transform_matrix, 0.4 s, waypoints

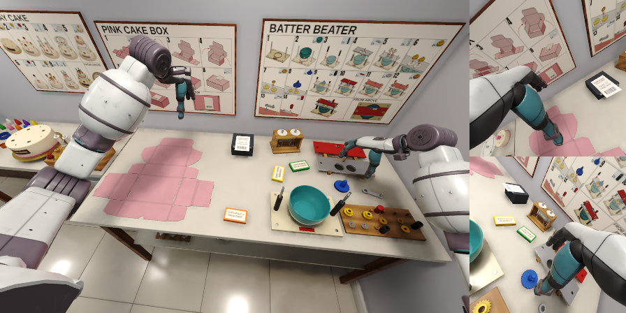R 664 -434 171, -1 2 -100, 86 51 1, 103, tips 21 -4 153, 34 120 155, 9 119 155. L 743 286 348, 0 0 -100, -100 0 0, 119, tips 21 13 152, 30 -130 154, 6 -130 154. Base. Camera 106 9 748, 68 8 -73, 12 -99 0
right matrix: -0.512 0.859 -0.006 0.664 0.859 0.512 0.021 -0.434 0.021 0.005 -1.000 0.171; gripper: 0.103; thumb: 0.021 -0.004 0.153; index: 0.034 0.120 0.155; middle: 0.009 0.119 0.155
left matrix: 0.000 -1.000 0.000 0.743 -1.000 0.000 0.001 0.286 -0.001 0.000 -1.000 0.348; gripper: 0.119; thumb: 0.021 0.013 0.152; index: 0.030 -0.130 0.154; middle: 0.006 -0.130 0.154
base: 0.000 0.000 0.000

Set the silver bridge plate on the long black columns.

right matrix: -0.080 0.997 0.001 0.757 0.997 0.080 -0.004 -0.477 -0.004 0.001 -1.000 0.127; thumb: 0.021 -0.003 0.153; middle: 0.009 0.120 0.155
left matrix: 0.000 -1.000 0.000 0.743 -1.000 0.000 0.000 0.287 0.000 0.000 -1.000 0.348
